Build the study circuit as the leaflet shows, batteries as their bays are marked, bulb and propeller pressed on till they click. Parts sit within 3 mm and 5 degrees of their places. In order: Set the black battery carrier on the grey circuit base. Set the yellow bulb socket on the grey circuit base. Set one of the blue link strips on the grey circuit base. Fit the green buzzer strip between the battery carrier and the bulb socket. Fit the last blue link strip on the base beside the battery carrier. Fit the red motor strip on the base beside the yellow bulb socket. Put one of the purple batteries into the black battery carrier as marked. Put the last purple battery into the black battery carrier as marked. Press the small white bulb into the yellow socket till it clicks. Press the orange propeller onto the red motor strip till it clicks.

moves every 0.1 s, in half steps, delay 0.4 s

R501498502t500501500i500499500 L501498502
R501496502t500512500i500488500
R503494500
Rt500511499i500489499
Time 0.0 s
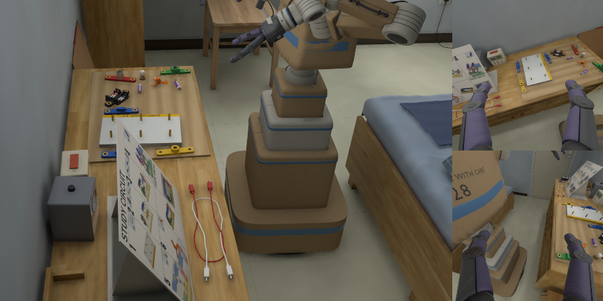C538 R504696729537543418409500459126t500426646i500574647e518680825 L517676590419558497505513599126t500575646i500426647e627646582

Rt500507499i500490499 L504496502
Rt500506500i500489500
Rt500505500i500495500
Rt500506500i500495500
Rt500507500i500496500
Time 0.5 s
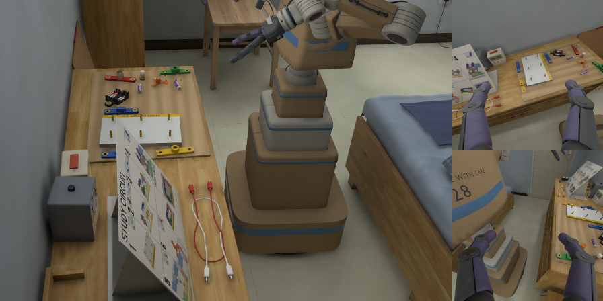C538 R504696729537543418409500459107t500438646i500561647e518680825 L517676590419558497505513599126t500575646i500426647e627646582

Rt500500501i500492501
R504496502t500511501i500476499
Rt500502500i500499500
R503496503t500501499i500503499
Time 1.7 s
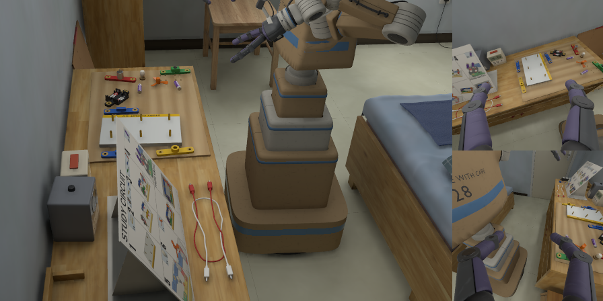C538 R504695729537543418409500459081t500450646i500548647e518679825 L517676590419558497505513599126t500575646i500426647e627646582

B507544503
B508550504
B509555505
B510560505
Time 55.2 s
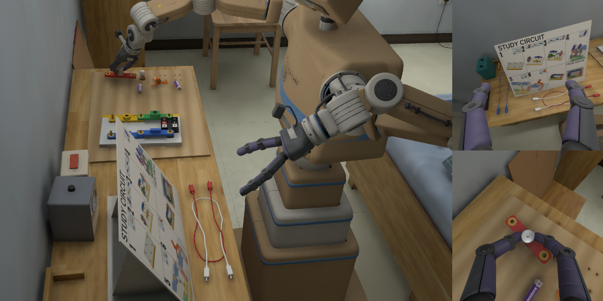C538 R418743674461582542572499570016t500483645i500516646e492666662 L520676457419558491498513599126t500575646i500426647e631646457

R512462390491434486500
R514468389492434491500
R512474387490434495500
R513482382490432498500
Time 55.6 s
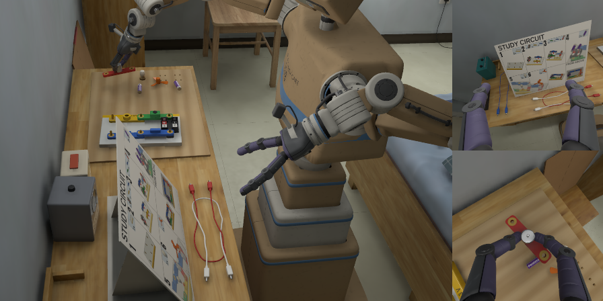C538 R419731657459589522539495592016t500483645i500516646e494656665 L520676457419558491498513599126t500575646i500426647e631646457

R511490386490434503500
R513498385490432506500
R511508389489434509500
R510520394489438512500
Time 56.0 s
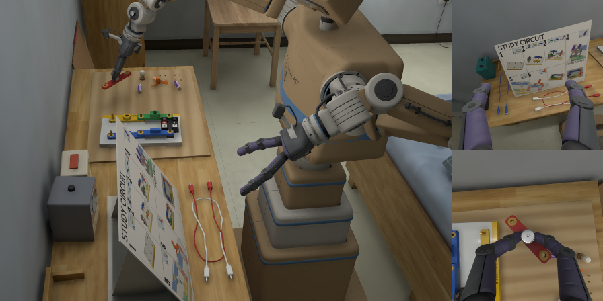C538 R422725632460592497491500600016t500483645i500516646e495650663 L520676457419558491498513599126t500575646i500426647e631646457

R509534414488446513500
R508544438489456512500
R504542468492472509500
R502534487495484507500
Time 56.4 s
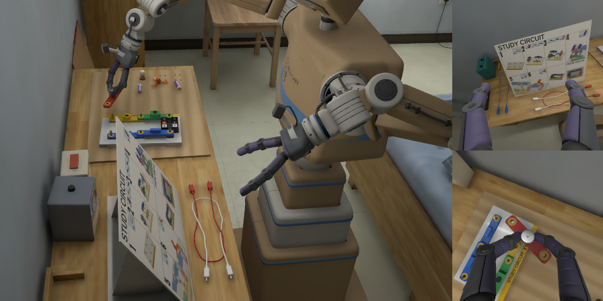C538 R424726606464589471444504583016t500483645i500516646e494651659 L520676457419558491498513599126t500575646i500426647e631646457

R502518499
hold
R500498503498500501500
R501496504
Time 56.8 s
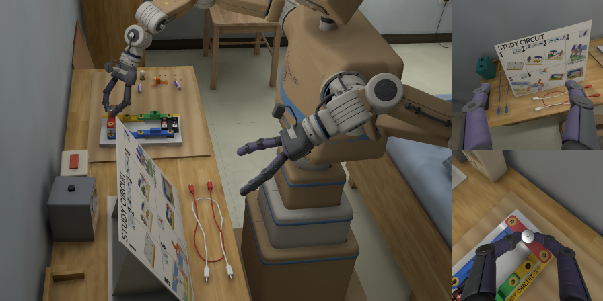C538 R425735594467584457423503563016t500483645i500516646e492658656 L520676457419558491498512599126t500575646i500426647e631646457

hold
hold
R501498502
R501502502500502506500
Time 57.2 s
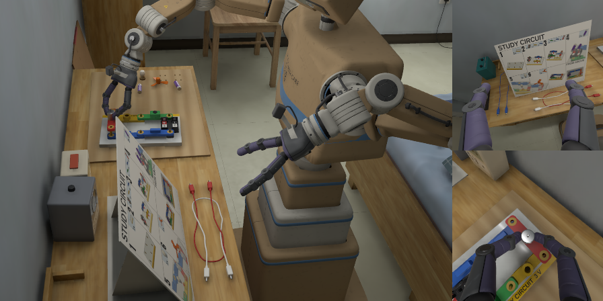C538 R425737593467583455422502562016t500483645i500516646e491661657 L520676457419558491498512599126t500575646i500426647e631646457

R503506503498502510500
R504508505498500507500
R503508503
R501510502
R501510502
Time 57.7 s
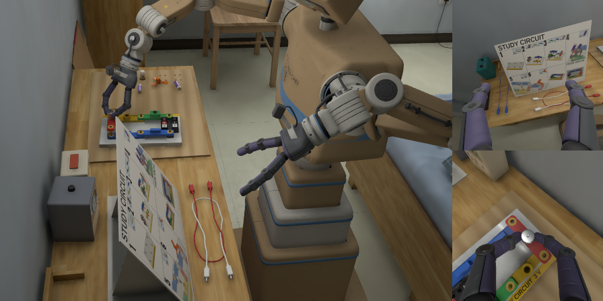C538 R425737594467583455422502562016t500483645i500516646e491661658 L520676457419558491498513599126t500575646i500426647e631646457

R503508503
R503508503
R503508503
R501508502
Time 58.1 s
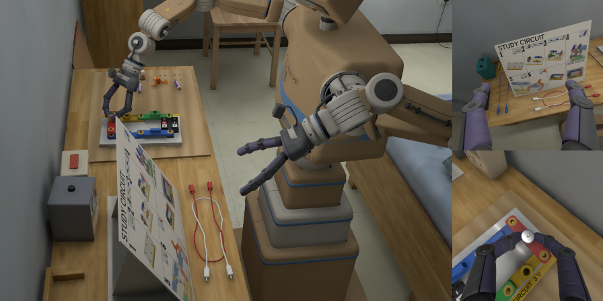C538 R425739594463581455422499562016t500483645i500516646e491662659 L520676457419558491498513599126t500575646i500426647e631646457

R501504502
hold
R503498503
hold
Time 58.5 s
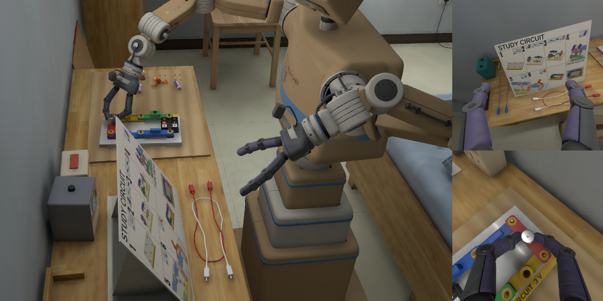C538 R425742594463581455422499562016t500483645i500516646e491664659 L520676457419558491498512599126t500575646i500426647e631646457

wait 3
R501500504
hold
hold
R501498504t500512495i500481492
R501496504t500501500i500499500
Rt500498500i500502500
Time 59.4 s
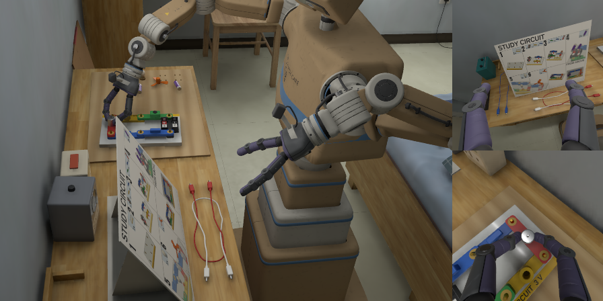C538 R425743594463581455422499562016t500483645i500516646e491665659 L520676457419558491498512599126t500575646i500426647e631646457

R501490502t500496500i500504500
R501466502t500492500i500509500
R503444503500502500500t500491500i500509500
R505458512500510494500t500494500
R507484523500522487500t500498500
R511500538500536479500
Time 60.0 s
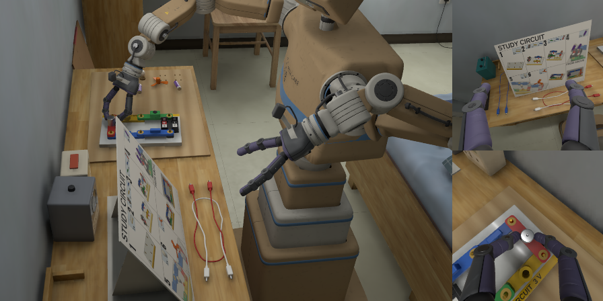C538 R425741594463581455422499562023t500479645i500519646e491664659 L520676457419558491498513599126t500575646i500426647e631646457

R511504551502550472500
R513504562504564468500
R514504566504572468500
R517506570507576471500
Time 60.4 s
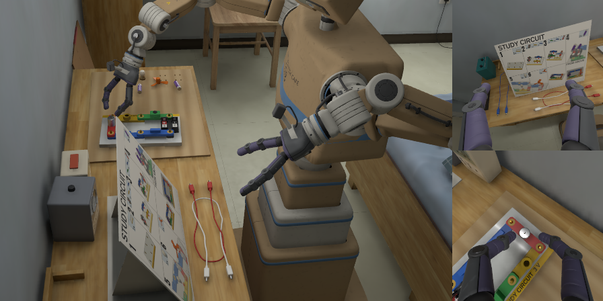C538 R425735598464584459430504571039t500472645i500527646e492659660 L520676457419558491498512599126t500575646i500426647e631646457

R517506570508578472500
R516506568509580479500
R515510571511582483500
R517510572512580487500
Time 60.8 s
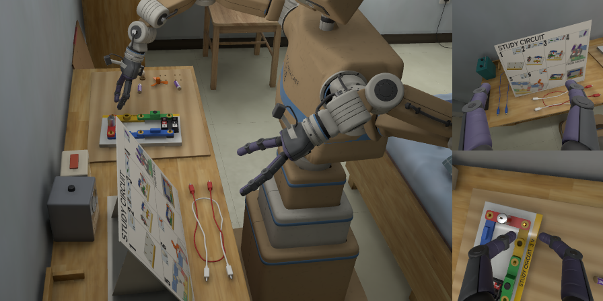C538 R428737611469592478474514596039t500472646i500527646e492658660 L520676457419558491498512599126t500575646i500426647e631646457

R517510570514580491500e498504460
R517512570517582496500e495506454
R515510571518582500500e496516451
R514512569519580504500e497528447
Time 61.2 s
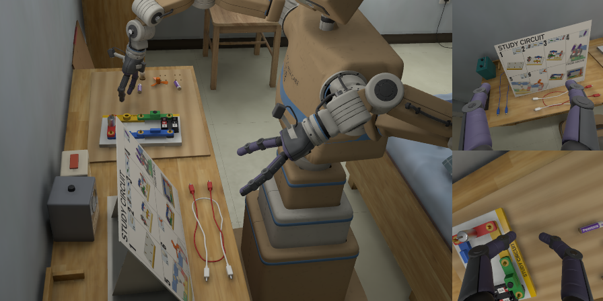C538 R431739627477597500534508594039t500472646i500527646e492658655 L520676457419558491498513599126t500575646i500426647e631646457

R516514565519576507500e499534446
R515510555519564510500e500536450
R512508545516548510500e502536456
R510512533511530507500e500530472
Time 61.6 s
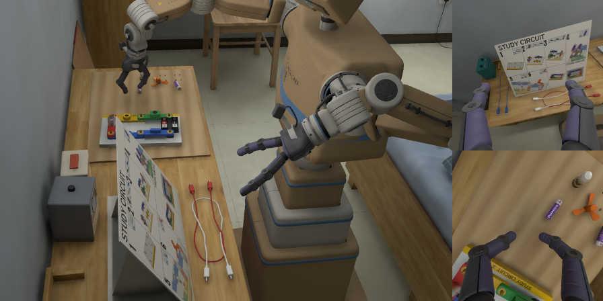C538 R435742642487596523582497558039t500472646i500527646e491660648 L520676457419558491498513599126t500575646i500426647e631646457

R508510522505516503500e501516489
R506506513
R505502506501502502500
hold
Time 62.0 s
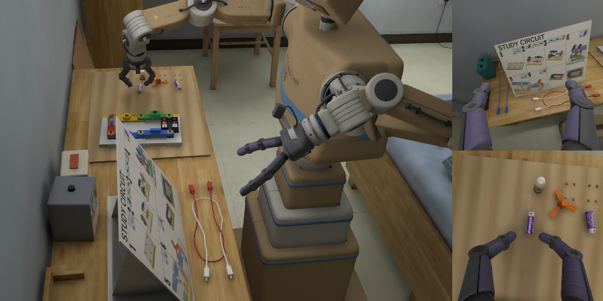C538 R437744653494592539598499518039t500472646i500527646e491667639 L520676457419558491498513599126t500575646i500426647e631647457

hold
hold
hold
hold
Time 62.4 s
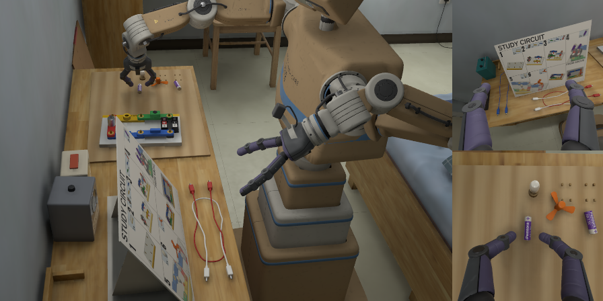C538 R437746655495591541599500513039t500472646i500527646e491668638 L520676457419558491498513599126t500575646i500426647e631647457

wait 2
R505510512500496500500t500504500i500496500
R505522522498494501500
R502524521
R500520516t500504500i500496500
R502512509i500496501
Rt500504501i500496501
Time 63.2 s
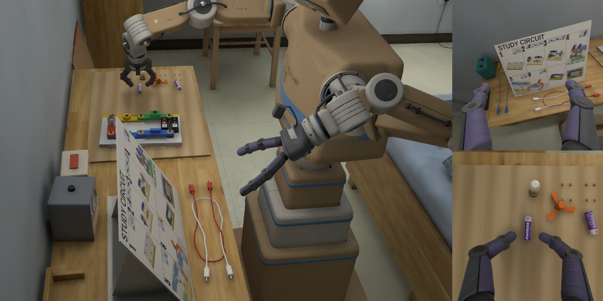C538 R437747656495591541599500514037t500473646i500527646e491668639 L520676457419558491498512599126t500575646i500426647e631647457

R504500502t500504500i500496500
Rt500504501i500494500
Rt500505500i500494500
Rt500505500i500495500
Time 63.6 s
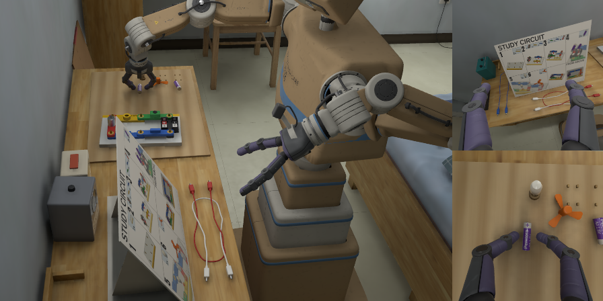C538 R437751659494591540599500515027t500478645i500522646e490670643 L520676457419558491498513599126t500575646i500426647e631647457

Rt500506500i500494500
Rt500505500i500494500
Rt500503500i500494500
Rt500506497i500490496
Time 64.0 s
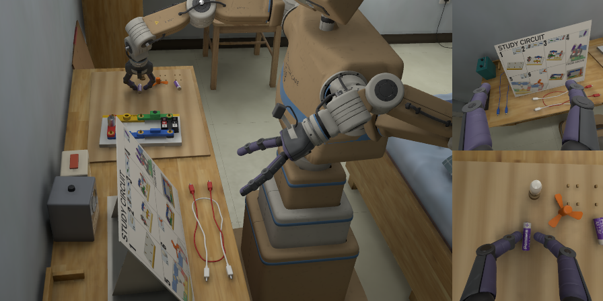C538 R437752659494591540599500515018t500483646i500517647e490670643 L520676457419558491498512599126t500575646i500426647e631647457

Rt500517491i500475486
Rt500526484i500462475
Rt500528483i500461473
R503492500i500461474
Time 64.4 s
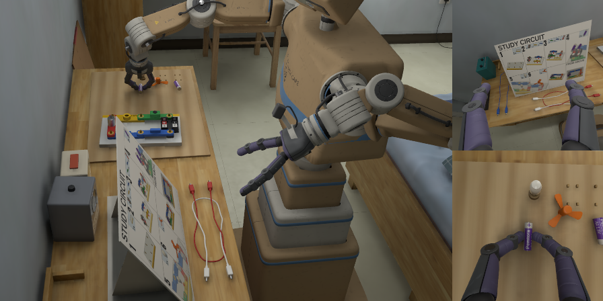C538 R437751659494591540599500515010t500487647i500514648e490670643 L520676457419558491498512599126t500575646i500426647e631646457

R503486500
R503480503t500522489i500467481
R504476505500498500500t500516492i500475487
R505468503499488498500t500512495i500481491
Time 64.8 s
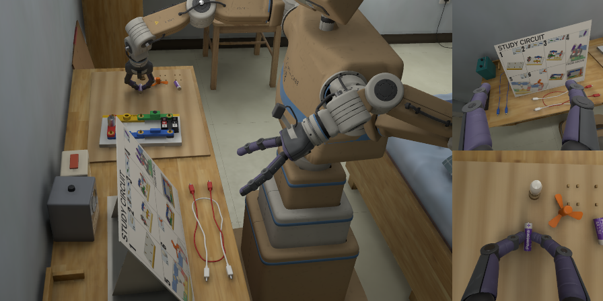C538 R437752659494591540599500515006t500489645i500512646e490670643 L520676457419558491498513599126t500575646i500426647e631646457

R505460503499476498500
R505442503500460500500
R505428503500448500500
R505426503500448500500t500515493i500479490
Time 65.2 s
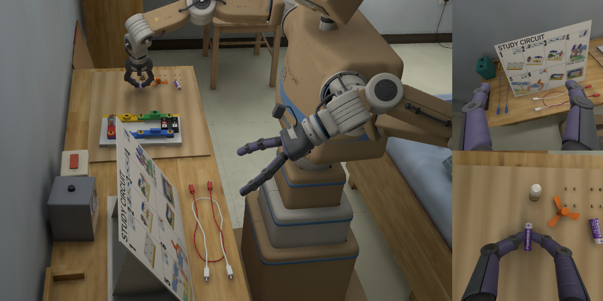C538 R437748659493591540599500516006t500489645i500512646e490667644 L520676457419558491498512599126t500575646i500426647e631647457

R504434502500454500500t500518491i500475487
R504452502499468498500t500517492i500476488
R503468500499484498500t500514494i500481491
R501482502t500513494
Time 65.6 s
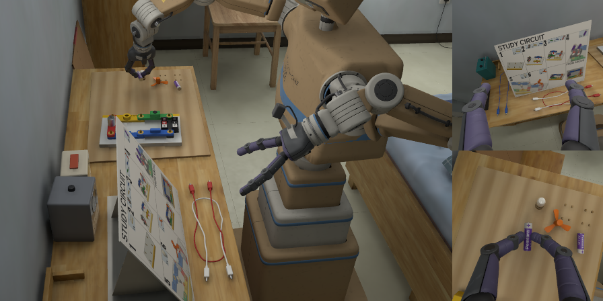C538 R437737659483591537590500543007t500488646i500512646e493654657 L520676457419558491498512599126t500575646i500426647e631647457

hold
R501498502500500500500
hold
B500501500
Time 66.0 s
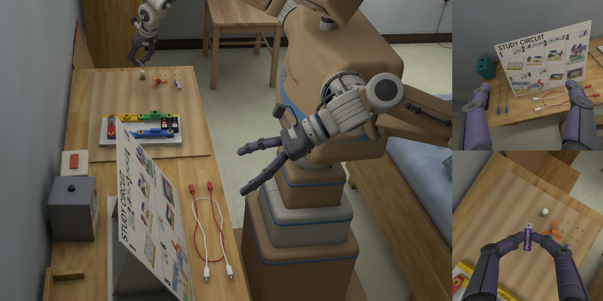C538 R438726659474592531577500564007t500489646i500512646e497645665 L520676457419558491498513599126t500575646i500426647e631647457

B500507500
B499520500
B499534500
B499546500
R505494493 B498554500
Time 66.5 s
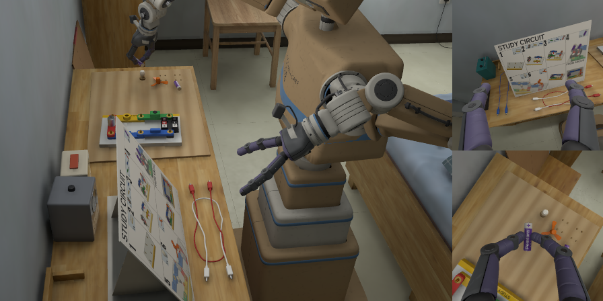C538 R437725659474592531577500564007t500488646i500512646e497645665 L520676457419558491498513599126t500575646i500426647e631647457

B498558499
B498558499
B498557500
B498549500
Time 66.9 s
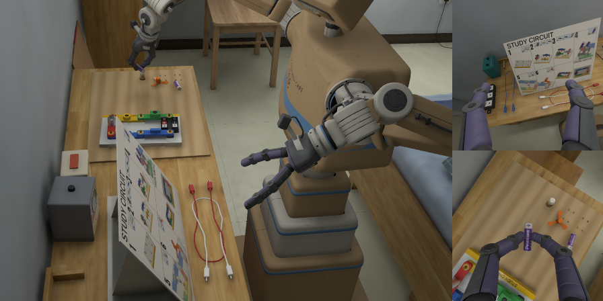C538 R440725646474592531577500564007t500488646i500512646e499645652 L523676445419558491498513599126t500575646i500426647e633647444

B499540500
B499526500
B500513500
hold
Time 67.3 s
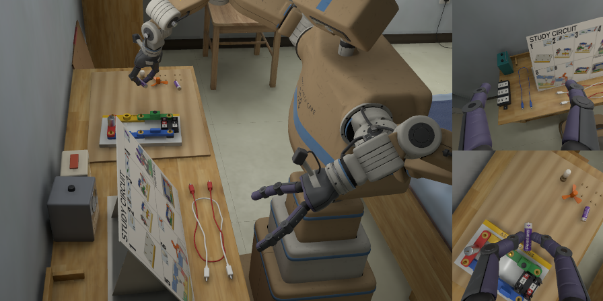C538 R445725622474591531577500564007t500488646i500512646e505645628 L528676420419558492498512599126t500575646i500426647e638646419

hold
hold
hold
hold
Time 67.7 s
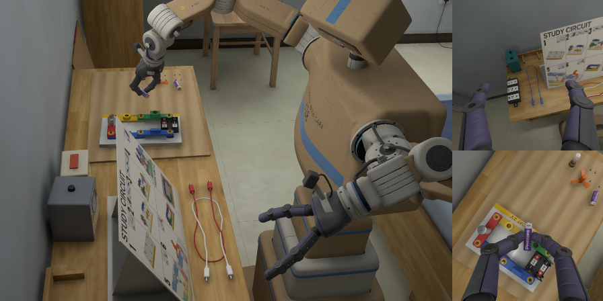C538 R448725609474591531577500564007t500488646i500512646e507645616 L530676407419558492499512599126t500575646i500426647e640646407

hold
hold
R512492495499508498500
R522488486496516498500e502482480
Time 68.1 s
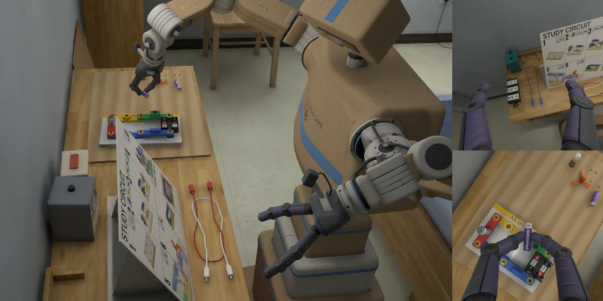C538 R447725610474592531577500564007t500488646i500512646e507645616 L530676408419558491499513599126t500575646i500426647e640647407

R537496476495528497500e502478472
R552508469493540495500e498490470
R557528465490548495500e494502471
R555544466488550495500t500516492i500477489e489516478
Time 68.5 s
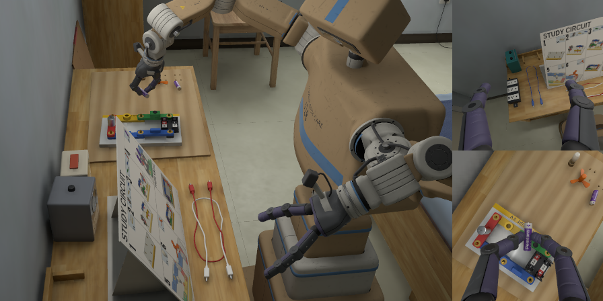C538 R448725609476592531578500562007t500488646i500512646e507645616 L530676408419558491499513599126t500575646i500426647e640647407

R543550477489544496500t500519490i500473486
R525548487492536496500t500522488i500470482
R513538494493524498500t500520489i500471483
R507526499496512498500t500514493i500479490
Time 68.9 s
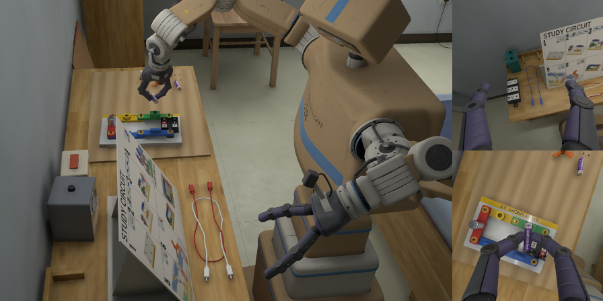C538 R458727603486594532592500539007t500488646i500512646e507642610 L530676408419558491499513599126t500575646i500426647e640646407

R503512503t500512494i500481491
hold
Rt500513494
hold
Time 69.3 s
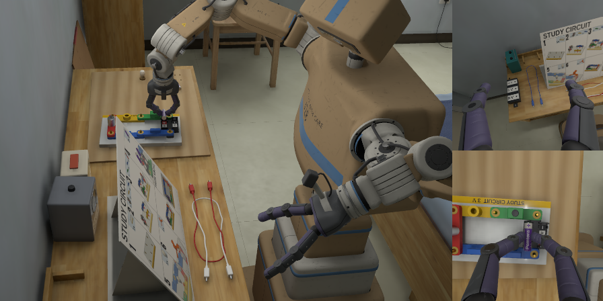C538 R464738598497596528599500513006t500489645i500512646e504648609 L530676408419558491499513599126t500575646i500426647e640647407

hold
hold
R501498502
R500498500
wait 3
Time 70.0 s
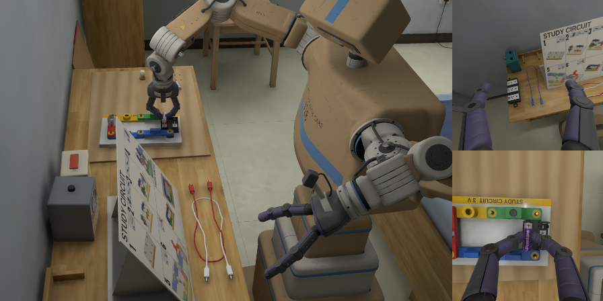C538 R464740598498596527599499511007t500488645i500512646e504649609 L530676408419558491499513599126t500575646i500426647e640647407

hold
R504502502
R506506500
R504508502
R503508503
R503506503
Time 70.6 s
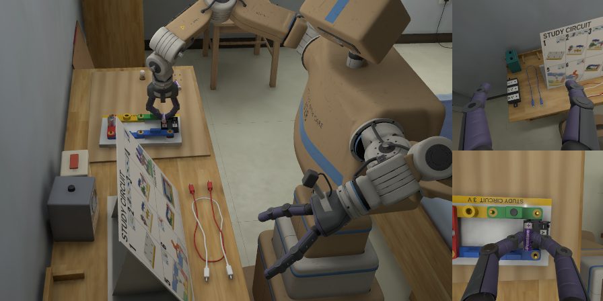C538 R464740598498596527599499511007t500488645i500512646e504649609 L530676408419558491499512599126t500575646i500426647e640647407

R503506503501500502500
R501506502506500500500
R503506500508500501500t500515493i500479490
R503508500513500502500t500518491i500475487
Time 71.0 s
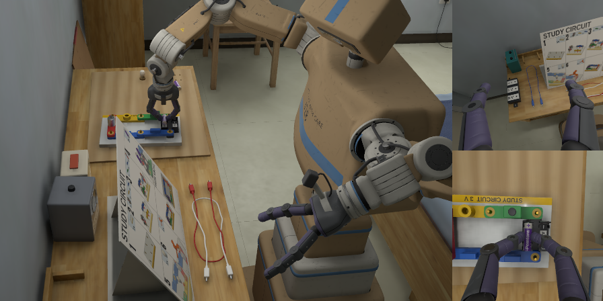C538 R465742598498596528599499511007t500488645i500512646e503650609 L530676408419558491499513599126t500575646i500426647e640647407

R503508500513500502500t500520490i500471484
R502510499514500501500t500523488i500468481
R503508500511500501500t500525486i500465478
R501498502500500500500t500527484i500461475
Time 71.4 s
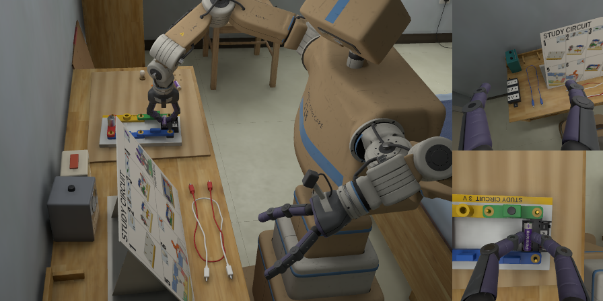C538 R465743598497595532599499511007t500489645i500512646e503652606 L530676408419558491499512599126t500575646i500426647e640647407

R501498504497500500500
Ri500462474
R503500503
hold
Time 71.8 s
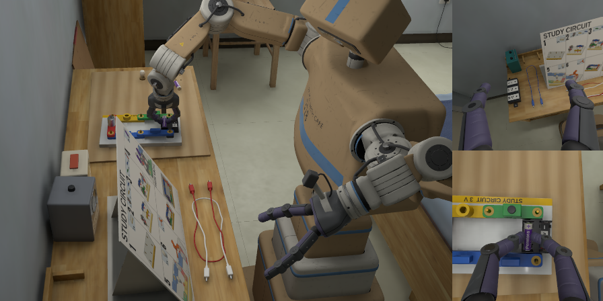C538 R465744597496591540599499511006t500489645i500512646e502654600 L530676408419558491499512599126t500575646i500426647e640646407

hold
hold
R503496503503500500500
R503492503
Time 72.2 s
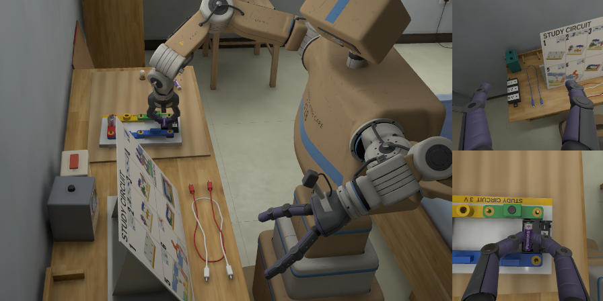C538 R465744597496592539599499511005t500490645i500512646e502653600 L530676408419558491499512599126t500575646i500426647e640646407

R503490503e503488495
R503488503t500524486i500465478e505482493
R501486502t500518491i500473485
R501486502t500512494i500481491
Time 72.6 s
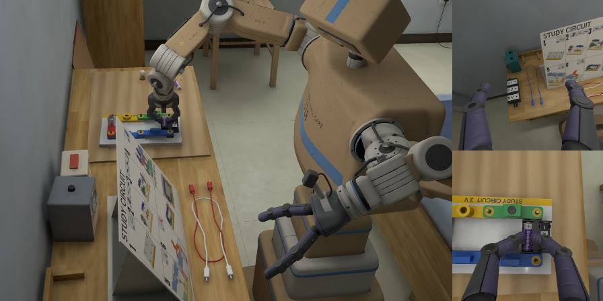C538 R465744598496591541599499511005t500490645i500511646e502653600 L530676408419558491499513599126t500575646i500426647e640646407

R501486502t500512495i500481492
R501486502
R501490502
hold
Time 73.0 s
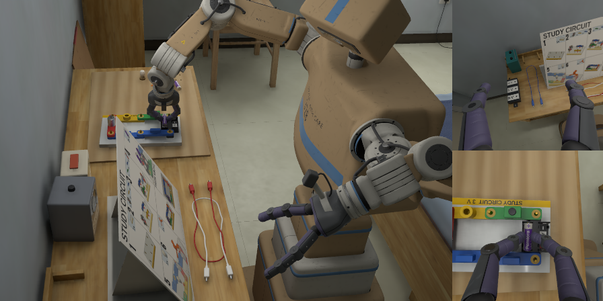C538 R465742598496591541599499511006t500489645i500512646e503651599 L530676408419558491499513599126t500575646i500426647e640647407

hold
R503498503497498500500
R503502500489498499500
R503506500483498499500
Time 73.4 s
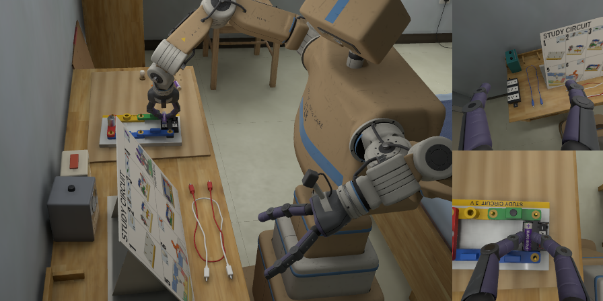C538 R465740598496591541599499511007t500489646i500512646e503649599 L530676408419558491499513599126t500575646i500426647e640647407

R503506500487498498500
R503506500
R502506499
R502506499
R501506502496500501500
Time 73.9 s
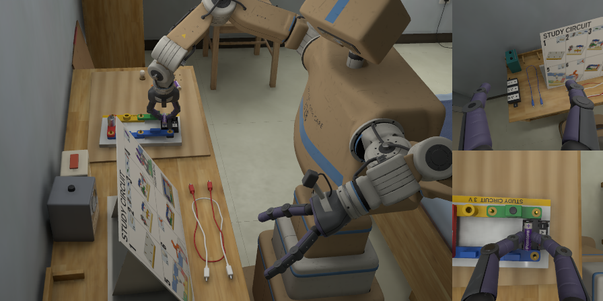C538 R465741597496594534599499512007t500489646i500512646e503649603 L530676408419558492499512599126t500575646i500426647e640647407

R503506503490500501500t500514493i500479489
R503506503487500498500t500517492i500475487
R501506504486500499500t500520490i500471484
R501508504486500499500t500523488i500468481
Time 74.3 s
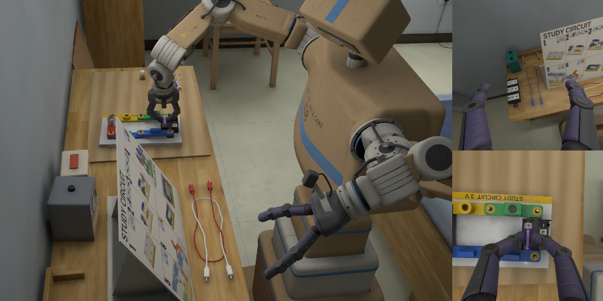C538 R465742597497595532599499513007t500489646i500512646e503650604 L530676408419558491499512599126t500575646i500426647e640647407

R503508503487500498500t500525485i500464477
R501498502501500502500t500527484i500461474
hold
hold
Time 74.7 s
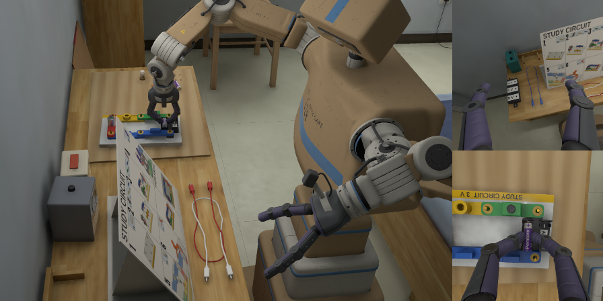C538 R465744598498597525599499512006t500489645i500512646e504650610 L530676408419558492499513599126t500575646i500426647e640647407

R503498500
hold
hold
hold
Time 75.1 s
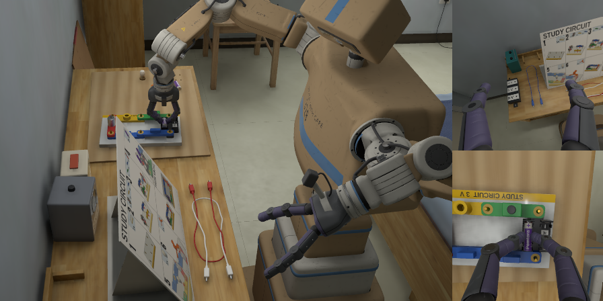C538 R465744598497597523599500513005t500490645i500512646e504650611 L530676408419558491499513599126t500575646i500426647e640646407

R503494500
R503490500
R501486502
R501486502t500521488i500468480
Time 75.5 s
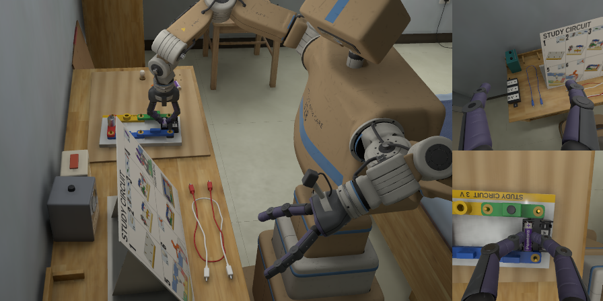C538 R465744598497597523599500512005t500490645i500511646e504650611 L530676408419558491499513599126t500575646i500426647e640647407

R501488502t500515492i500476487
R501488502t500511495i500481491
R501488502
R503488503
